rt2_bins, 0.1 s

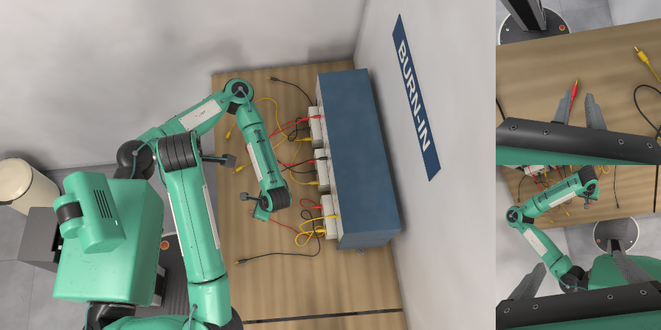R 315 146 650, -3 26 -97, 11 -96 -26, 110. L 418 220 86, -38 14 -91, 26 96 4, 22. Base. Camera 529 -246 1611, -9 38 -92, 100 5 -8

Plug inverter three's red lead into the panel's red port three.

0 128 128 128 128 128 128 0 127 128 122 128 129 126 204 128 128 128
